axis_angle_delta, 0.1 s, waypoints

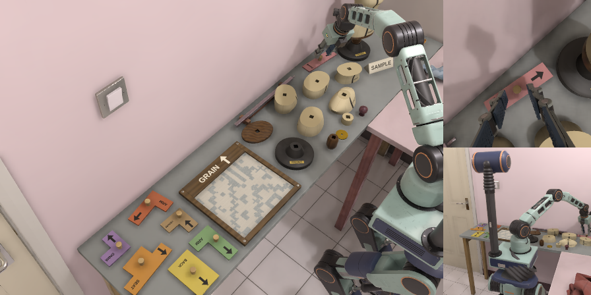R 635 -430 60, 34 -18 -92, -49 -87 -1, 42. Base. Camera 0 973 1284, 40 -48 -78, -76 -65 0

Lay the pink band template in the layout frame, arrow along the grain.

position: 0.7 -0.2 -2.1; rotation: 0.22 0.45 0.87 0.5; gripper: 3.4
